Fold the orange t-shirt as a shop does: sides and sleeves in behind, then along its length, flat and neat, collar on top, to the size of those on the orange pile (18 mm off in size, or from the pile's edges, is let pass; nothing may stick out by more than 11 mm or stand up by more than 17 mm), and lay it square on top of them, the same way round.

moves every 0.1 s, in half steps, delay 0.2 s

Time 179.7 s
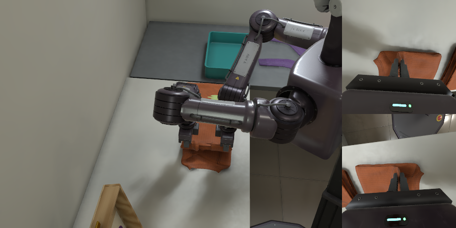C541 R549798538502599514486514402006e580690582 L512798544502599514515486598004e500688473

L503498503
hold
hold
L502498499
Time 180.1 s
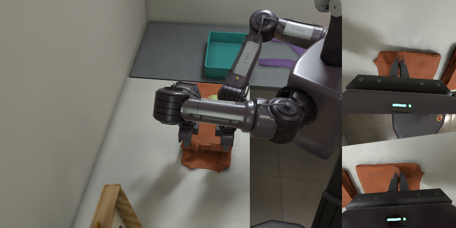C541 R549798539502599514486514402006e580690583 L512798544502599514514486598004e500688473

hold
R503502497 L503500497
R501510488e497524495 L501510490e497518489
R499520481e494540490 L499520481e496530478
R499526475e491536481 L497526472e497526481
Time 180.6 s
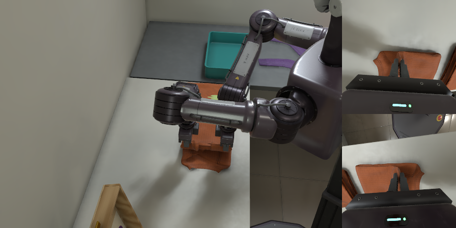C541 R549798539502599514486514402006e580690582 L512798544502599514514486598004e500688473

R498526470e490532475 L496526470e500520484
R499524475e493538479 L497524474
R501520482e497536487 L499518481
R503510490e500522494 L503508490
